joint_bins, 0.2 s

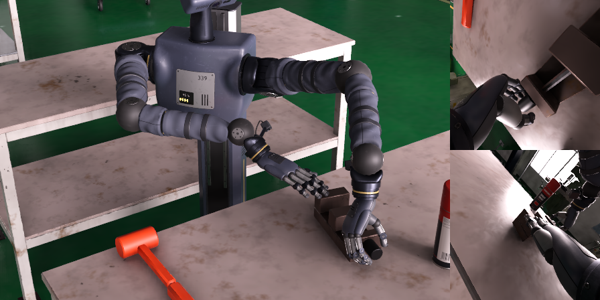R joints 85 -21 -92 73 -114 40 -155, 384 372 38, 6 24 -97, 20 95 25, 30, tips 56 104 74, 27 144 97, 4 154 101, -18 145 98, -40 123 85. L joints -55 125 27 57 125 -55 -73, 575 615 53, -3 58 -81, -59 65 49, 41, tips 15 -19 124, 21 -75 125, 4 -75 125, -13 -76 122, -28 -77 109. Torso joints 599. Camera 1953 730 1064, -83 -29 -48, -32 95 -2

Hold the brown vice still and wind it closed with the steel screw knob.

128 127 128 128 128 128 128 76 128 128 128 128 128 128 128 128 128 128 128 128 128 128 128 115 162 108 123 104 115 151 71 128 122 128 128 135 128 128 134 128 128 136 128 129 135 128 128
